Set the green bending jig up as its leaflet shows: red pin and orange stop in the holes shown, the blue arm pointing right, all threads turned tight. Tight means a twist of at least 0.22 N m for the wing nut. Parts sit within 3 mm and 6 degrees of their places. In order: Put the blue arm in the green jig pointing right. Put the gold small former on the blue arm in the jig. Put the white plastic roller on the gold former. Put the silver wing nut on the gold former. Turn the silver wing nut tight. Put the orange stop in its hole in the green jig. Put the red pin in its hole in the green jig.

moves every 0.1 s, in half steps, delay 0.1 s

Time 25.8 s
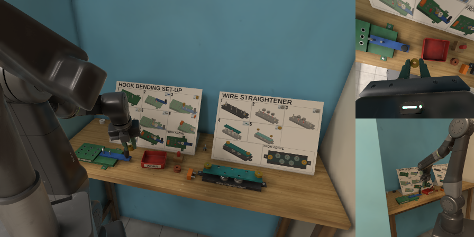C530 R453645432505597526598490519022e435537343

R400510546504470516500
R406514543503474514500
R419516538505478510500
R436518528505484508500
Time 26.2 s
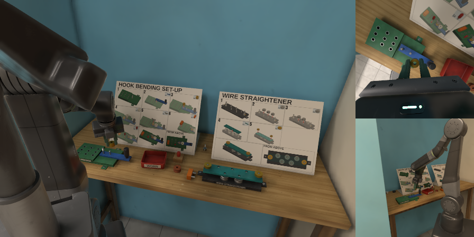C530 R433648441490596527592498539022e434537352

R456520520
R473520515500498502500
R489512507
hold
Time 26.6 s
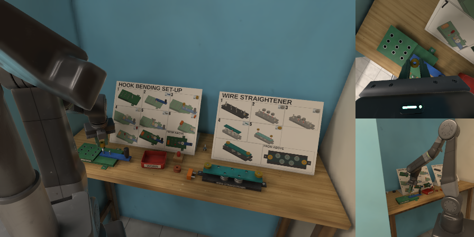C530 R424653445487595528590500544022e433538358

R500500498
hold
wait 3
R502500500
hold
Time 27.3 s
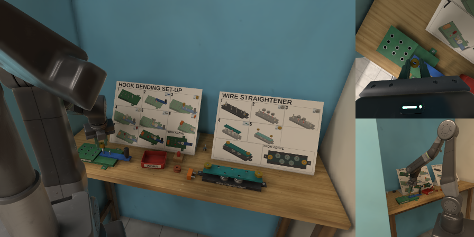C530 R424653445486595528590500544022e433538358

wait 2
R500500498
R500506500
R500510500
R500510500
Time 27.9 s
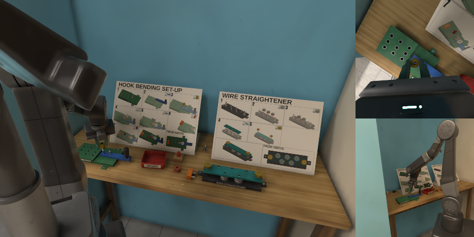C530 R424654445486595528590500544022e432538359

R500510498
R500512498
R500512500
R500510500
